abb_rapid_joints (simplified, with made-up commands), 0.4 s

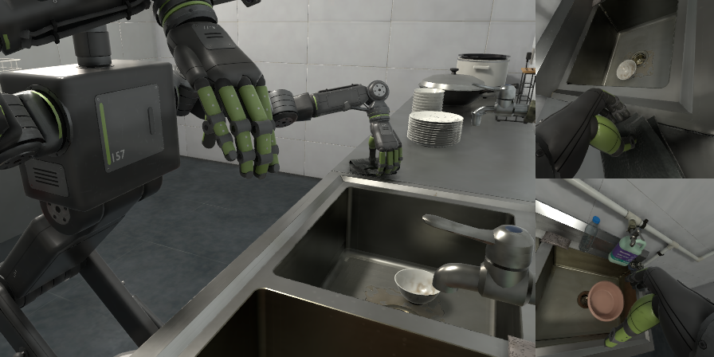R joints 124 46 -89 109 -97 104 -97, 460 -207 1109, 0 0 -100, 91 -42 0, 96, tips 15 -12 123, 21 106 124, 4 106 125, -13 107 122, -28 104 102. L joints 53 61 -17 39 75 -95 -82, 443 617 823, -11 12 -99, -65 74 17, 33, tips 15 -23 124, 21 -70 126, 4 -71 125, -12 -71 122, -28 -73 109. Torso joints 327. Camera 702 -600 1248, -43 83 -35, 89 45 -1
T_ROB_R: MoveAbsJ [123.9,45.6,-89.0,109.0,-96.9,103.7,-96.8], v10, fine, tool0;
T_ROB_R: g_MoveTo 96.0;
T_ROB_R: Set_thumb [14.9,-12.0,123.1];
T_ROB_R: Set_index [21.1,105.6,124.2];
T_ROB_R: Set_middle [4.0,106.3,125.3];
T_ROB_R: Set_ring [-12.5,106.7,121.6];
T_ROB_R: Set_little [-28.1,104.4,102.2];
T_ROB_L: MoveAbsJ [53.0,60.5,-16.9,38.7,75.4,-95.3,-81.7], v10, fine, tool0;
T_ROB_L: g_MoveTo 32.8;
T_ROB_L: Set_thumb [15.0,-22.7,124.2];
T_ROB_L: Set_index [20.7,-70.5,125.6];
T_ROB_L: Set_middle [4.0,-70.5,125.5];
T_ROB_L: Set_ring [-12.2,-71.2,121.5];
T_ROB_L: Set_little [-28.0,-73.5,109.5];
Set_torso [327.3];

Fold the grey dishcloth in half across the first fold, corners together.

T_ROB_R: MoveAbsJ [123.8,45.4,-89.0,108.8,-97.0,103.7,-96.8], v10, fine, tool0;
T_ROB_L: MoveAbsJ [52.1,60.1,-16.7,38.0,75.5,-94.3,-82.5], v20, fine, tool0;
T_ROB_L: g_MoveTo 32.4;
T_ROB_L: Set_thumb [14.8,-23.2,124.3];
T_ROB_L: Set_index [20.7,-70.7,125.6];
T_ROB_L: Set_middle [4.0,-70.6,125.5];
T_ROB_L: Set_ring [-12.2,-71.1,121.6];
T_ROB_L: Set_little [-27.8,-73.8,109.5];
